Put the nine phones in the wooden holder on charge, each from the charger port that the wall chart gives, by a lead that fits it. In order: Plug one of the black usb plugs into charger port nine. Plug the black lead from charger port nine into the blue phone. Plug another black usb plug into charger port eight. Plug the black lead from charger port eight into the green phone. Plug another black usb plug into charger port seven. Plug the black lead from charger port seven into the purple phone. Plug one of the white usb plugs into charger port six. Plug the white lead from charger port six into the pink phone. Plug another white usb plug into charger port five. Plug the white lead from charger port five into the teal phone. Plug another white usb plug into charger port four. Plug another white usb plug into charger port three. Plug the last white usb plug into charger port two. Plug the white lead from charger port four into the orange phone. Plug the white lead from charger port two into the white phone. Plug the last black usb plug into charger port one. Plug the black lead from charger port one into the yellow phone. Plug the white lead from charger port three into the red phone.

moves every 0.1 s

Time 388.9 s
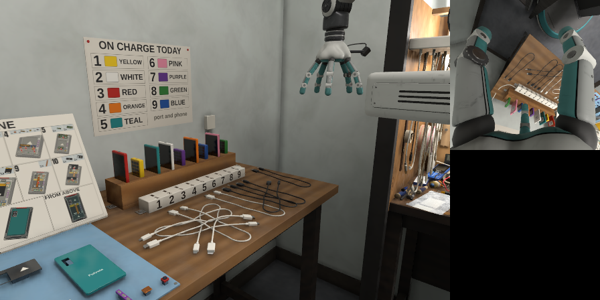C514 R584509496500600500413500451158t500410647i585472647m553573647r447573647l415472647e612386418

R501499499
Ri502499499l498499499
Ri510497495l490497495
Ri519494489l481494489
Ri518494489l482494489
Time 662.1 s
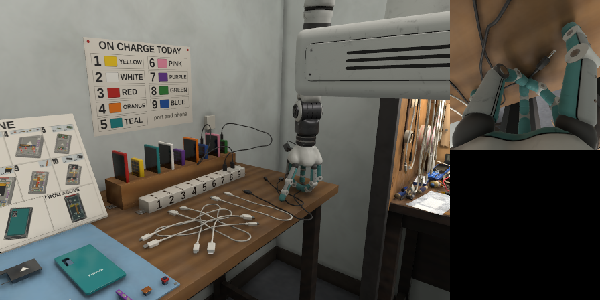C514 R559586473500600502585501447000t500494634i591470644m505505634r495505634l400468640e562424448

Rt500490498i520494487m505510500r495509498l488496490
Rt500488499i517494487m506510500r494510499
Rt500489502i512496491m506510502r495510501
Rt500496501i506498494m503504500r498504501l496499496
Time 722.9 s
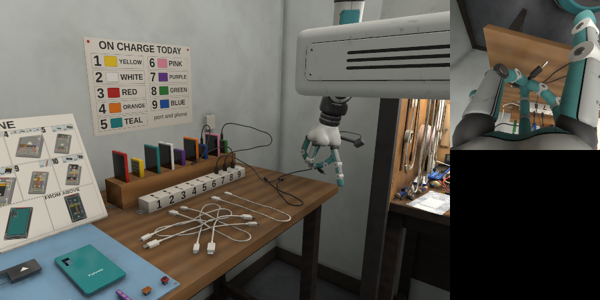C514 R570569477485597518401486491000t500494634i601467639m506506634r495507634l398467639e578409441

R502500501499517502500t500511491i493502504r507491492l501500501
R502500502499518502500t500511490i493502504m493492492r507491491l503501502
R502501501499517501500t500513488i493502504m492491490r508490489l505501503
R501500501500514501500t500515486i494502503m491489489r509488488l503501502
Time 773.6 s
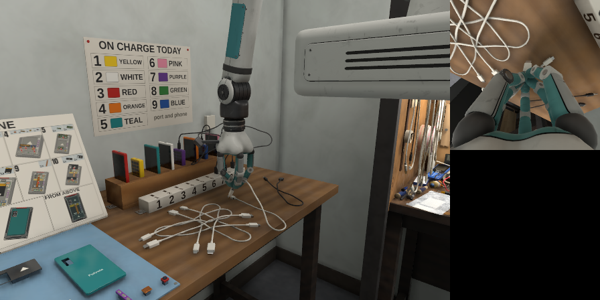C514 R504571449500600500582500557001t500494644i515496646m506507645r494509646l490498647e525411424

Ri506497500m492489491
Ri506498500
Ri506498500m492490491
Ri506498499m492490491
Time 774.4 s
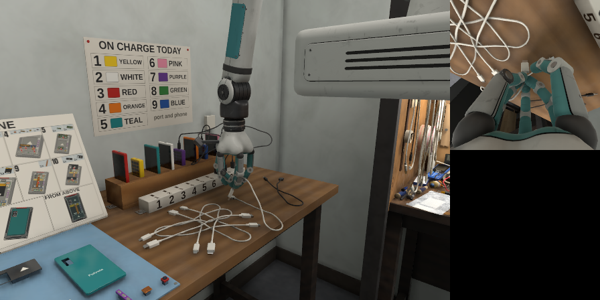C514 R504571449500600500582500557000t500494644i528491646m505505643r495509646l490499646e525411424

Ri510497501
Ri510497501
Ri510497501
R501498500500498500500i510496500
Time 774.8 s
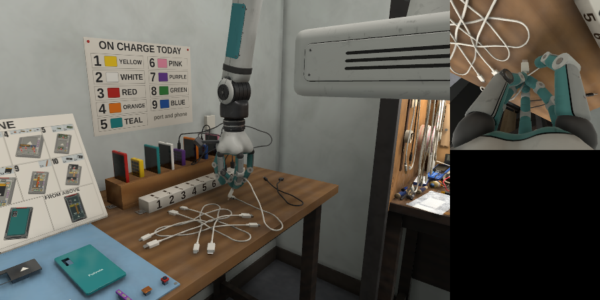C514 R504571449500600500582500557000t500494644i540487647m505505643r495509646l491499647e525411424

R499490506502490499500i510497500
R497482512505481497500
R495478518507475494500
R495479521508472492500i502499500
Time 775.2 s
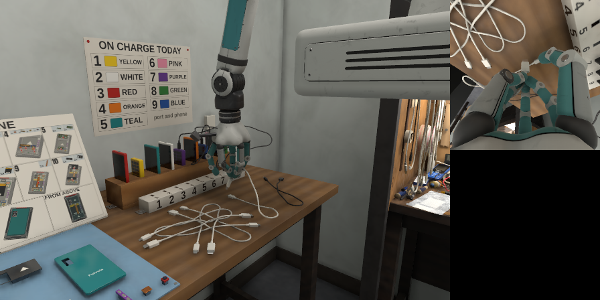C514 R502563455505600508562490578000t500494644i548485647m505505643r494509646l491499647e525407421

R493484526509472492500
R492492529510472491500
R492498531511472489500
R491502531511473489500
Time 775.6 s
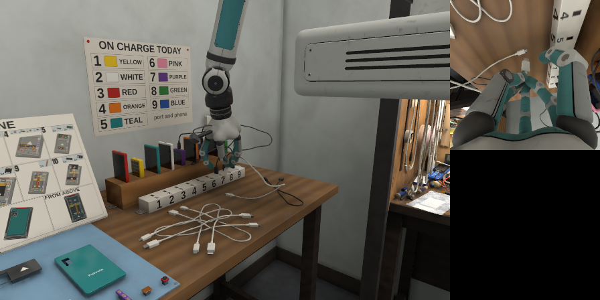C514 R499561468512596526522472593000t500494644i548484647m505506643r494509647l491499647e523408419

R487503530510477491500
R484503530508483492500
R477503531505491495500
R472503530
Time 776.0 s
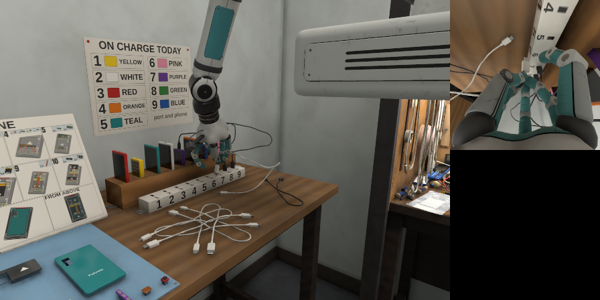C514 R491562482515592537500462593000t500494644i548484647m505506643r494509647l491499647e518416421

R474502524500499500500
R481501518
R490500510
R498500503500500501500
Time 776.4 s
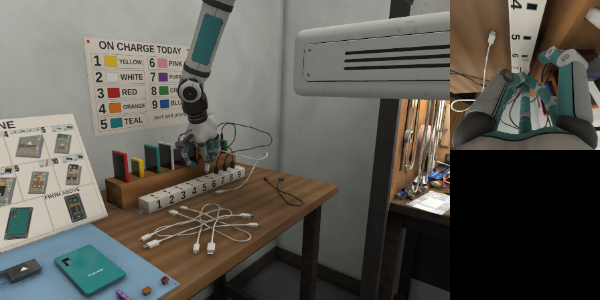C514 R483563488515592537499463593000t500494644i548484647m505506643r494509647l491499647e516422424

hold
hold
hold
hold
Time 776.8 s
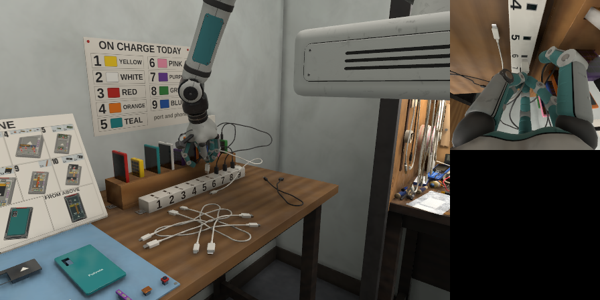C514 R483563488514592537499463593000t500494644i548484647m505506643r494509647l491499647e516422424

hold
hold
hold
hold
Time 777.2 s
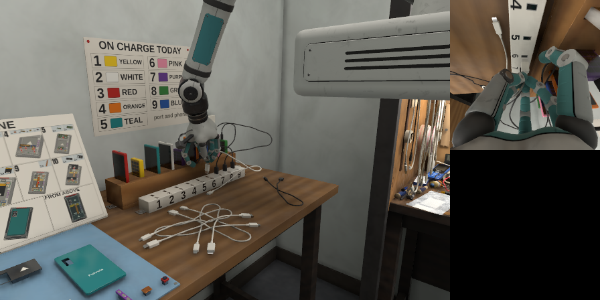C514 R483563488514592537499463593000t500494644i548484647m505506643r494509647l491499647e516422424

hold
hold
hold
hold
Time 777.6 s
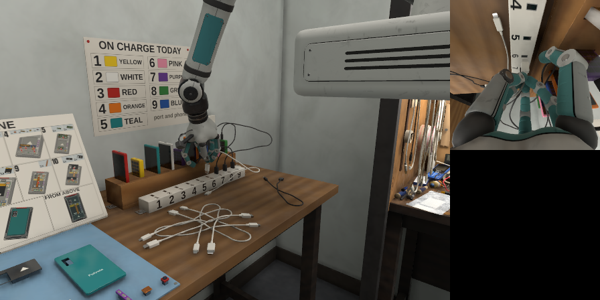C514 R483563488514592537499463593000t500494644i548484647m505506643r494509647l491499647e516422424

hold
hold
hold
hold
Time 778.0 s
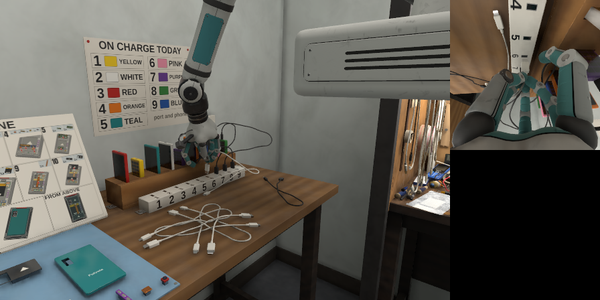C514 R483563488514592537499463593000t500494644i548484647m505506643r494509647l491499647e516422424

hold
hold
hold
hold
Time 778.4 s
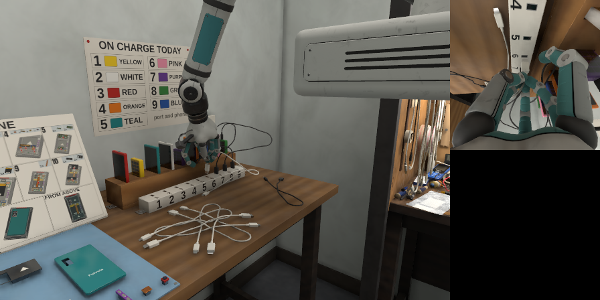C514 R483563488514592537499463593000t500494644i548484647m505506643r494509647l491499647e516422424

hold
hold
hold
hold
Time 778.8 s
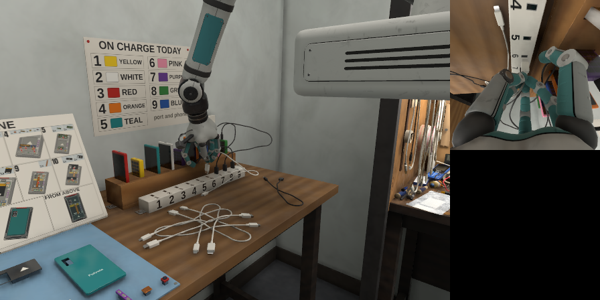C514 R483563488514592537499463593000t500494644i548484647m505506643r494509647l491499647e516422424

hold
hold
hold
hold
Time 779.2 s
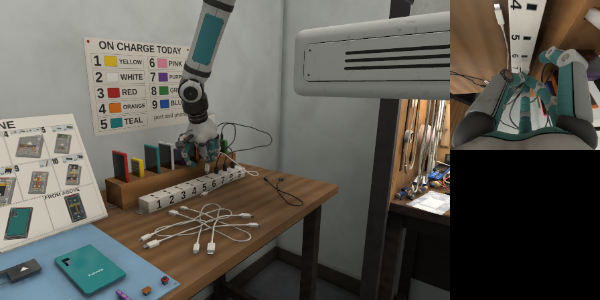C514 R483563488514592537499463593000t500494644i548484647m505506643r494509647l491499647e516422424

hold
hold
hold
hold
R500502499500498498500
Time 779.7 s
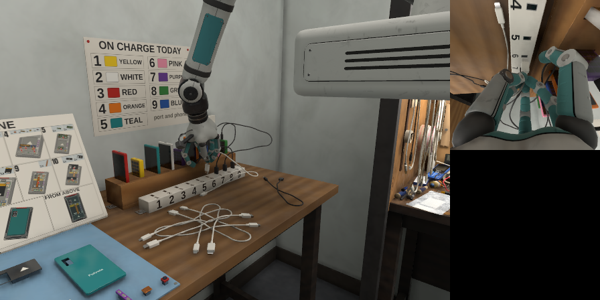C514 R483563488514592537499463593000t500494644i548484647m505506643r494509647l491499647e516422424

R499505498500497497500
R499504498501498497500
R500501499501499499500
hold
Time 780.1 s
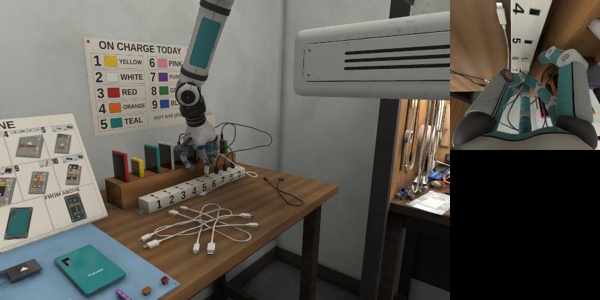C514 R483565487516591538495462592000t500494644i548484647m505506643r494509647l491499647e515424423

hold
hold
hold
hold
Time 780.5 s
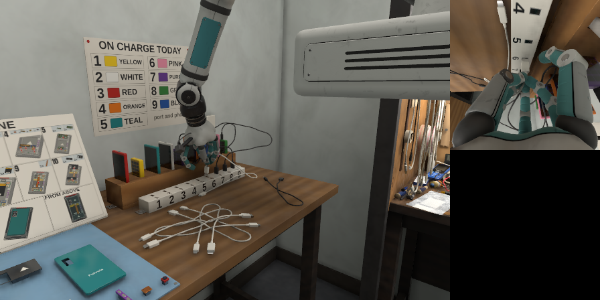C514 R483565488516591538495462592000t500494644i548484647m505506643r494509647l491499647e515424423

hold
hold
hold
hold
R502500501
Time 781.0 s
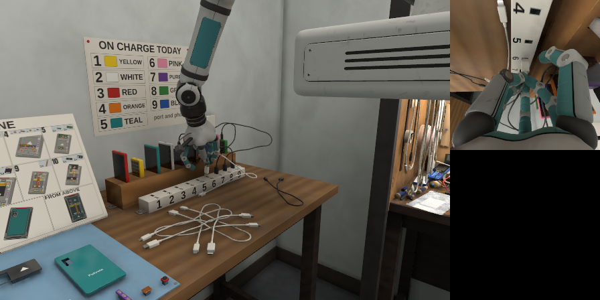C514 R483565488516591538495462592000t500494644i548484647m505506643r494509647l491499647e515424423

R502501502
R503502502
R503502502
R502502503
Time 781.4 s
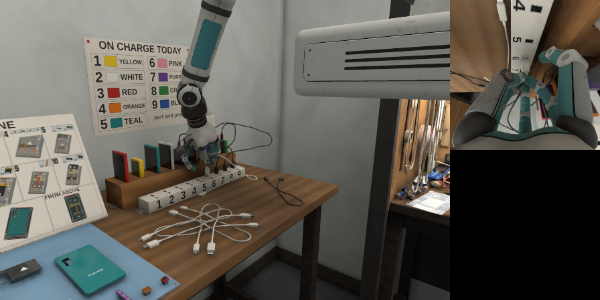C514 R484566488516591538495462592000t500494644i548484647m505506643r494509647l491499647e515425424

R502502503
R502503503
R502503502
R501504500
